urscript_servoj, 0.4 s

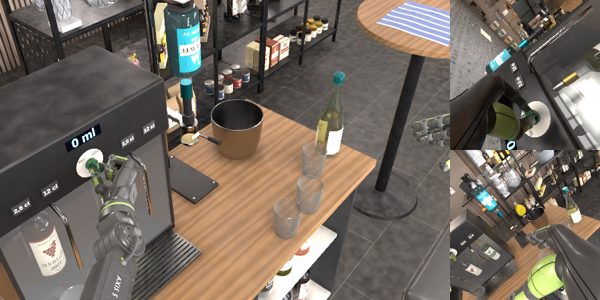R joints 95 40 -26 114 -87 89 -72, 365 -75 1407, -3 91 -41, 99 -2 -11, 96, tips 15 -12 123, 21 106 124, 4 106 125, -13 107 122, -28 104 102. L joints 29 130 -33 118 -14 -16 47, 460 532 1305, 71 71 -1, -71 71 2, 0, tips 16 -38 123, 17 -56 125, 6 -45 63, -10 -43 56, -22 -42 51. Torso joints 440. Camera -252 331 1944, 76 -5 -65, -7 -100 0
servoj([1.6636, 0.6960, -0.4541, 1.9957, -1.5249, 1.5564, -1.2619]) # right
rq_move(0) # right
set_thumb([0.015, -0.012, 0.123]) # right
set_index([0.021, 0.106, 0.124]) # right
set_middle([0.004, 0.106, 0.125]) # right
set_ring([-0.013, 0.107, 0.122]) # right
set_little([-0.028, 0.104, 0.102]) # right
servoj([0.5115, 2.2751, -0.5680, 2.0668, -0.2399, -0.2836, 0.8162]) # left
rq_move(255) # left
set_thumb([0.016, -0.038, 0.123]) # left
set_index([0.017, -0.056, 0.125]) # left
set_middle([0.006, -0.045, 0.063]) # left
set_ring([-0.010, -0.043, 0.056]) # left
set_little([-0.022, -0.042, 0.051]) # left
set_torso([0.440])

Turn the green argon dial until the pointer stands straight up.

servoj([1.6650, 0.6962, -0.4534, 1.9975, -1.5241, 1.5569, -1.2601]) # right
servoj([0.5200, 2.2843, -0.5745, 2.0776, -0.2370, -0.2881, 0.8169]) # left
set_thumb([0.016, -0.037, 0.123]) # left
set_index([0.017, -0.057, 0.125]) # left
set_ring([-0.011, -0.043, 0.056]) # left
set_little([-0.021, -0.041, 0.052]) # left
